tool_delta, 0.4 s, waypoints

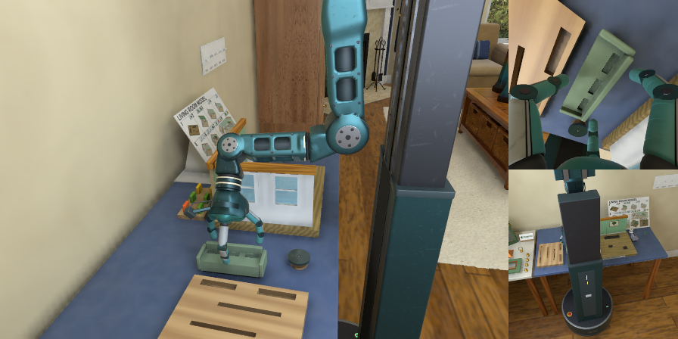R -81 558 705, 0 100 0, 21 0 98, 109, tips 0 -50 152, 60 34 152, -60 35 152. Base. Camera 631, -2 44 90, 100 5 0

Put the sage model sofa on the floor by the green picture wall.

R500500536500500500499t500500500i500500500m500500500 B500500500
